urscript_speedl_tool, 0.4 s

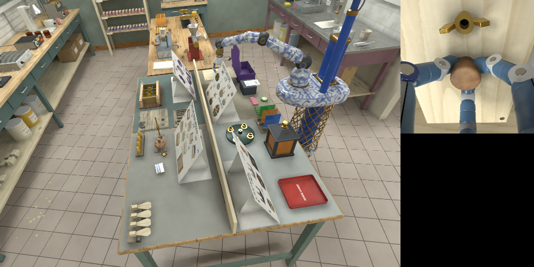R 103 982 1752, -3 100 6, -38 5 -92, 15, tips 0 -19 145, 13 8 145, -10 7 145. Base. Camera 1095, -4 70 72, 100 6 0

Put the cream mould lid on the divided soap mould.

speedl(in_tool([-0.002, -0.006, -0.074, 0.00, 0.00, 0.00]), a=5)
rq_move(255)
set_thumb([0.000, 0.000, 0.000])
set_index([0.000, 0.000, 0.000])
set_middle([0.000, 0.000, 0.000])
set_base([0.000, 0.000, 0.000])
